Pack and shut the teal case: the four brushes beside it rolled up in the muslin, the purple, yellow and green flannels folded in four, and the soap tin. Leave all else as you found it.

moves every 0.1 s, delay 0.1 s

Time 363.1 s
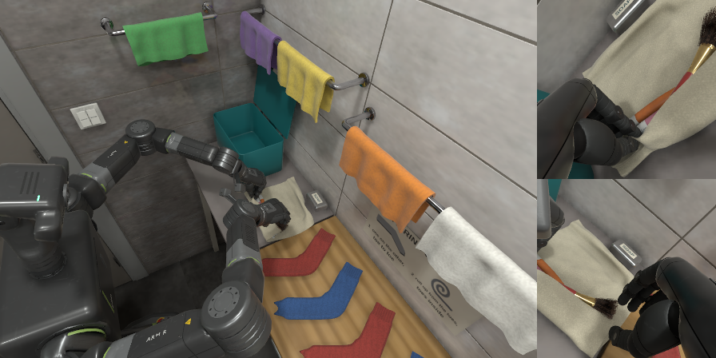C547 R501703396506598519576483563026t515526625i521567625m504567625r487567621l472570609e485635295 L486721436492600503405493469000t513460625i522451625m504450626r488453622l473451609e392665454

Lt503482493i498510496
Lt503487495i498508497m500506497
Lt503488496i498507497m500505497
hold
Lm500505498
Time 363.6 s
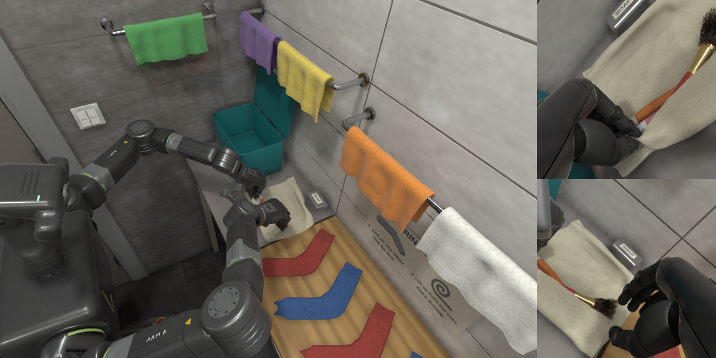C547 R501703396506598519576483563026t515526625i521567625m504567625r487567621l472570609e485635295 L487721436492600503405493469000t513461625i521451625m504451626r488453622l473451609e392665453

Lt503487496
hold
hold
Lt504486496
L500498499t504485495i499507497
L500497500500500499500m501505497
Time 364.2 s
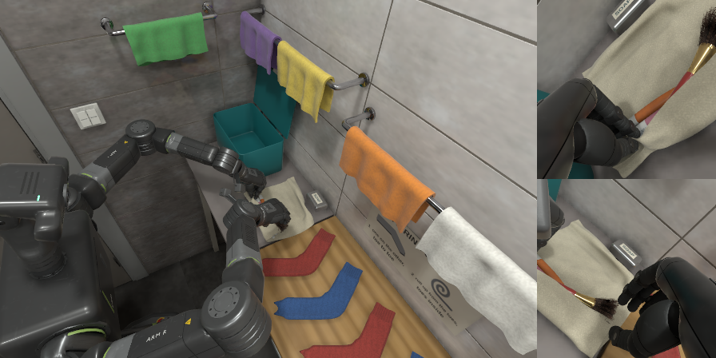C547 R501703396506598519576483563026t515526625i521567625m504567625r487567621l472570609e485635295 L487721436492600503405493469000t512461625i521452625m504451626r488453622l473451609e392665453

L499495501500500498500
L498493502501500496500t504484495i499508497
L498491502502500495500
L499491502502500495500t504483494
L500492502502500496500m500506497
